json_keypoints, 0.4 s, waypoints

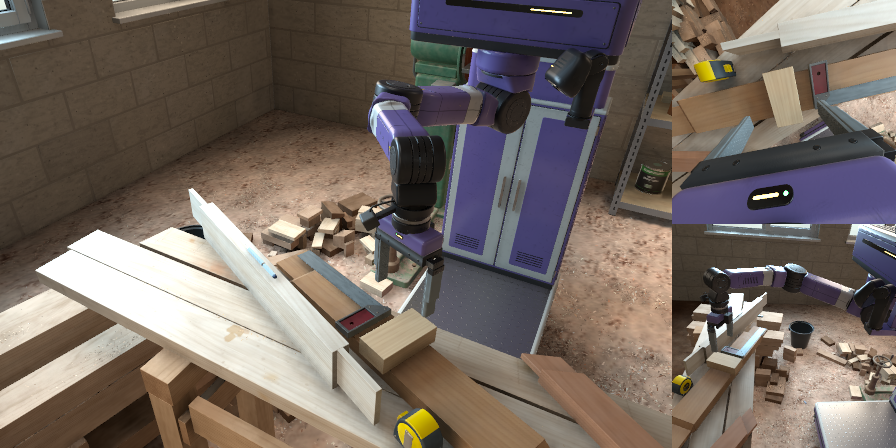R 954 20 183, 0 0 -100, -39 -92 0, 110. Camera 1633 261 781, -73 -41 -54, -50 87 1
{"arm": {"points": [953.3, 19.9, 303.0, 979.0, 80.0, 183.2, 928.5, -39.8, 182.8]}}

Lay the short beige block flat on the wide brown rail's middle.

{"arm": {"points": [954.4, 20.1, 316.5, 979.8, 80.0, 196.6, 929.2, -39.8, 196.5]}}
